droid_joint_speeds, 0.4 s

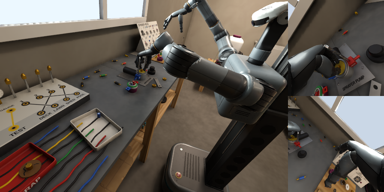R joints 49 102 -8 94 -82 92 -164, 479 -355 295, 0 0 -100, 100 0 0, 96, tips 17 -13 122, 29 106 123, 6 107 125, -18 107 121. L joints 100 37 -84 102 65 -79 80, 585 -75 79, 2 13 -99, -99 15 0, 15, tips 16 -33 124, 25 -63 124, 6 -64 124, -14 -43 57. Torso joints 499. Base. Camera 365 735 442, 18 -80 -57, -94 -30 13

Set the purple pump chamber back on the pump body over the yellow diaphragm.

[0.05, -0.03, -0.03, -0.01, -0.02, 0.02, 0.00, 0.00, 0.000, 0.000, 0.000, 0.000, 0.000, 0.000, 0.000, 0.000, 0.000, 0.000, 0.000, 0.000, 0.17, 0.10, 0.14, -0.04, 0.24, -0.10, -0.17, 0.29, 0.000, 0.056, 0.001, 0.006, -0.055, 0.000, 0.000, -0.057, 0.000, 0.000, 0.001, 0.013, -0.003, 0.000, 0.000, 0.000]
